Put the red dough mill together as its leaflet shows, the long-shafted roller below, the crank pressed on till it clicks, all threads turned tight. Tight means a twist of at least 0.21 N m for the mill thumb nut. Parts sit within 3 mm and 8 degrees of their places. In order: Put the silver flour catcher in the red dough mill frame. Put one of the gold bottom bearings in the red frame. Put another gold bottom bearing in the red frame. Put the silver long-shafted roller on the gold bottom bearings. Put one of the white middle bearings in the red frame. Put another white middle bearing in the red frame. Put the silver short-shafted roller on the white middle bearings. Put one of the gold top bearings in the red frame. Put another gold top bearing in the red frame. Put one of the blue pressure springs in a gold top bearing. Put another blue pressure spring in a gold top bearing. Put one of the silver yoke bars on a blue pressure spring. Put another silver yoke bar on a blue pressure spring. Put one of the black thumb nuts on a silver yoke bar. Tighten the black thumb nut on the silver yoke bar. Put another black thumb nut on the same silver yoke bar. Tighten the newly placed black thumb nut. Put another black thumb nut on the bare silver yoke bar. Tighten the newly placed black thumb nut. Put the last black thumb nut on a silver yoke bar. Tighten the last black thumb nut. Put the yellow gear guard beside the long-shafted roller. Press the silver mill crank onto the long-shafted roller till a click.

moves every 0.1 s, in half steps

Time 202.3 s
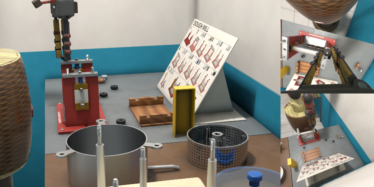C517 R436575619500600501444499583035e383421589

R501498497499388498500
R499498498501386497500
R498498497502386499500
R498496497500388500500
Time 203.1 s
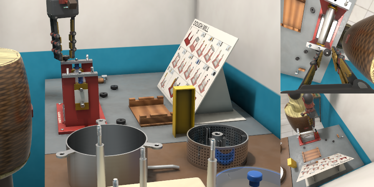C517 R436575619500600500423500436035e384421589

R499496498502386499500
R499498498502388499485
R498498497501388497500
R498498497499394498500
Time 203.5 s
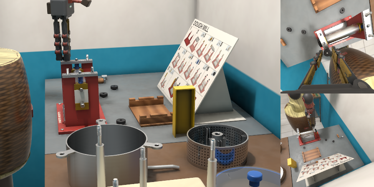C517 R436575619500600500496500400035e383421589

R498496497500434500500
R499496498501484502500
R499498498500542500500
R500498496500588500500
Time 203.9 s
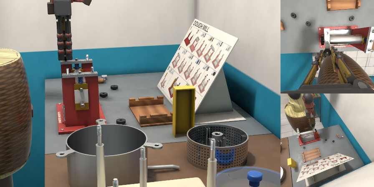C517 R436575620500600500513500401028e383421589

R500498496500610500500
R500496496500614500500
R500496496500614500500
R500496496500614500500
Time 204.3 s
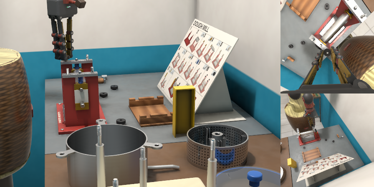C517 R436575620500600501436501423027e383421589

R498496497500614500500
R498496497500616500500
R498496497500614500500
R498496497501612502500
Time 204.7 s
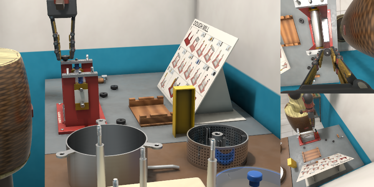C517 R436575619501600501400501496027e383421589

R498496497501612502500
R498496497501614502500
R499496498499614503500
R499496498499614503500
